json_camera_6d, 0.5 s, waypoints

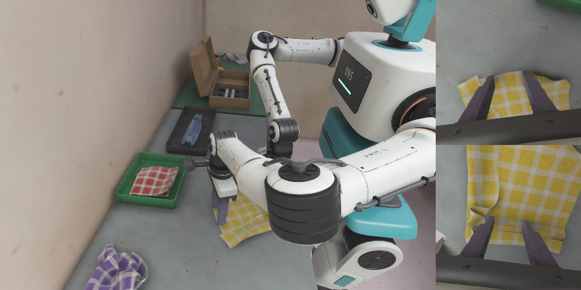R 159 174 781, -4 81 58, -40 -55 73, 53. L 3 205 741, -4 81 59, -26 -58 77, 53. Base. Camera 624, 4 -81 -58
{"right": {"position": [0.159, 0.174, 0.781], "rotation": [-0.915, 0.203, -0.350, -0.402, -0.550, 0.732], "gripper": 0.053}, "left": {"position": [0.003, 0.205, 0.741], "rotation": [-0.963, 0.121, -0.239, -0.264, -0.575, 0.774], "gripper": 0.053}, "base": [0.000, 0.000, 0.000]}

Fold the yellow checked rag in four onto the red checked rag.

{"right": {"position": [0.158, 0.188, 0.792], "rotation": [-0.915, 0.201, -0.349, -0.400, -0.549, 0.734], "gripper": 0.053}, "left": {"position": [0.002, 0.216, 0.749], "rotation": [-0.964, 0.120, -0.238, -0.263, -0.575, 0.775], "gripper": 0.053}, "base": [0.000, 0.000, 0.001]}
